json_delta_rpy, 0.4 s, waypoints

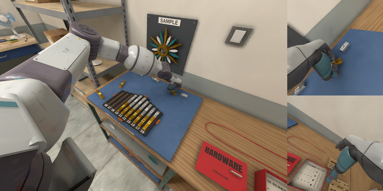R 556 -414 320, 0 0 -100, 100 0 0, 119, tips 21 -14 152, 30 130 154, 6 130 155. L 819 271 27, 0 0 -100, -93 38 0, 4, tips 24 -40 134, 27 -74 136, 9 -54 93. Base. Head 39 44. Camera 167 51 619, 56 45 -70, 63 -78 0

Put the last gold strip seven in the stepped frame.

{"right": {"position": {"x": 0.4, "y": 0.1, "z": -0.2}}, "left": {"position": {"x": -1.4, "y": 0.7, "z": 7.7}, "rotation": {"roll": 0.0, "pitch": 0.0, "yaw": -0.3}, "grip": 0.00, "thumb": {"thumb_x": 1.1, "thumb_y": -4.9, "thumb_z": -2.3}, "index": {"index_x": 1.1, "index_y": 5.1, "index_z": -2.4}, "middle": {"middle_x": 0.0, "middle_y": 0.3, "middle_z": -6.8}}, "base": {"forward": 0.0, "left": 0.2, "turn_left": 0.0}}
